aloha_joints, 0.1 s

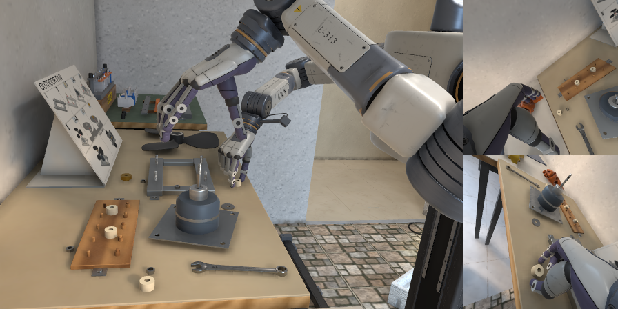R joints 57 74 -79 125 66 -41 6, 429 -221 15, 0 0 -100, 66 75 0, 20, tips 15 22 124, 15 71 126, 7 43 74, -10 40 66, -22 39 60. L joints 79 44 -56 111 58 -98 54, 567 187 258, 0 0 -100, -100 0 0, 96, tips 15 12 123, 21 -106 124, 4 -106 125, -13 -107 122, -28 -104 102. Torso joints 661. Base. Camera 625 777 414, -16 -94 -31, -99 15 6
[1.376, 0.766, -0.969, 1.931, 1.019, -1.716, 0.942, 1.00, 0.015, 0.012, 0.123, 0.021, -0.106, 0.124, 0.004, -0.106, 0.125, -0.013, -0.107, 0.122, -0.028, -0.104, 0.102, 0.990, 1.289, -1.382, 2.186, 1.157, -0.717, 0.102, 0.21, 0.015, 0.022, 0.124, 0.015, 0.071, 0.126, 0.007, 0.043, 0.074, -0.010, 0.040, 0.066, -0.022, 0.039, 0.060, 0.661, 0.000, 0.000, 0.000]

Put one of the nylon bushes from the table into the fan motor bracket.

[1.377, 0.765, -0.969, 1.930, 1.019, -1.716, 0.942, 1.00, 0.015, 0.012, 0.123, 0.021, -0.106, 0.124, 0.004, -0.106, 0.125, -0.013, -0.107, 0.122, -0.028, -0.104, 0.102, 0.988, 1.287, -1.380, 2.184, 1.157, -0.720, 0.100, 0.20, 0.015, 0.025, 0.124, 0.015, 0.068, 0.126, 0.007, 0.044, 0.075, -0.010, 0.040, 0.065, -0.022, 0.039, 0.060, 0.661, 0.000, 0.000, 0.000]
